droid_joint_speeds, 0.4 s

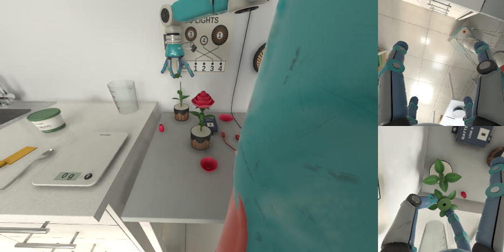R joints 63 72 -67 53 95 -84 -93, 497 -594 1087, -3 0 -100, 6 100 0, 16, tips 0 -15 123, 91 0 113, 0 14 124, -90 0 113. L joints 99 60 -57 98 -67 112 -24, 412 214 1366, 0 0 -100, 0 -100 0, 126, tips 0 73 123, 73 0 123, 0 -73 123, -73 0 123. Torso joints 614. Base. Head -59 34. Camera 121 -76 1227, 42 -71 -57, -86 -51 0

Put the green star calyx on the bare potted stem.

[0.07, -0.23, -0.08, -0.47, -0.05, -0.25, -0.54, 0.99, 0.000, 0.000, 0.000, 0.000, 0.000, 0.000, 0.000, 0.000, 0.000, 0.000, 0.000, 0.000, 0.00, 0.00, 0.00, 0.00, 0.00, 0.00, 0.00, 0.00, 0.000, 0.000, 0.000, 0.000, 0.000, 0.000, 0.000, 0.000, 0.000, 0.000, 0.000, 0.000, 0.000, 0.000, 0.000, 0.000, 0.00, 0.00]
